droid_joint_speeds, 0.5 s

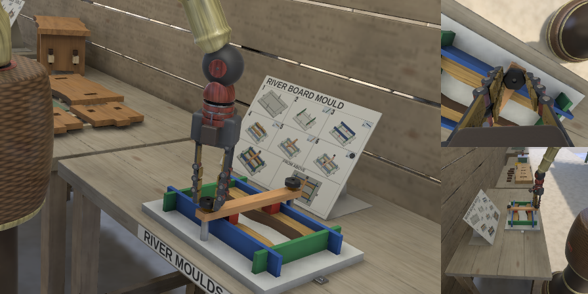R joints 58 31 35 86 0 27 93, 328 -483 963, 0 0 -100, -48 88 0, 36. Torso joints 419. Base. Camera -473 -1311 1464, 67 67 -32, 73 -67 10

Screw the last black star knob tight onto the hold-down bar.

[-0.01, 0.00, 0.00, 0.00, -0.05, 0.00, 0.12, 0.63, 0.000, 0.000, 0.000, 0.000]
